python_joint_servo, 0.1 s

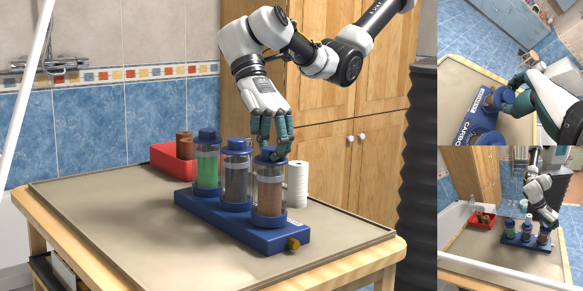R joints 42 19 70 48 -95 -58, 579 -292 990, 0 -1 -100, 51 86 -1, 31, tips 16 23 125, 24 68 125, 6 69 125, -11 43 56, -22 42 51. Torso joints 447. Base. Camera 1429 112 1244, -83 -50 -25, -52 85 0
arm.servo_j([0.736, 0.327, 1.223, 0.833, -1.655, -1.010])
arm.gripper.move(0.031)
arm.move_thumb(0.016, 0.023, 0.125)
arm.move_index(0.024, 0.068, 0.125)
arm.move_middle(0.006, 0.069, 0.125)
arm.move_ring(-0.011, 0.043, 0.056)
arm.move_little(-0.022, 0.042, 0.051)
torso.move(0.447)
base.move(0.000, 0.000, 0.000)

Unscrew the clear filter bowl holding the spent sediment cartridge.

arm.servo_j([0.921, 0.303, 0.904, 0.844, -1.785, -1.399])
arm.gripper.move(0.017)
arm.move_thumb(0.014, 0.035, 0.123)
arm.move_index(0.023, 0.064, 0.124)
arm.move_middle(0.006, 0.063, 0.123)
arm.move_little(-0.021, 0.041, 0.051)
